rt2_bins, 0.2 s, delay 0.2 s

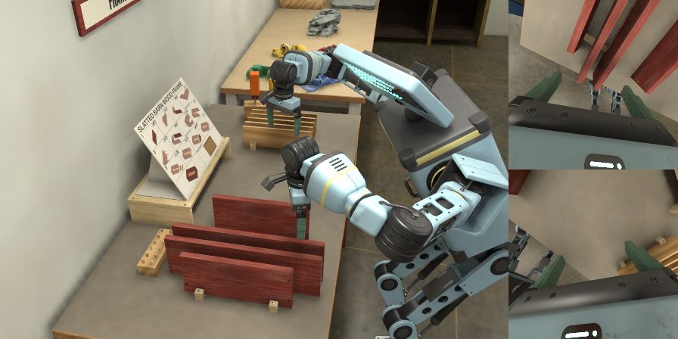R 494 -267 263, 0 0 -100, 71 -70 0, 110. L 497 256 268, 1 -1 -100, 0 -100 1, 110. Base. Camera 616 1301 1117, -1 -84 -55, -100 3 -3

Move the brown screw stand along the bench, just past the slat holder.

0 128 128 128 128 128 128 0 128 128 128 128 128 128 0 142 148 135
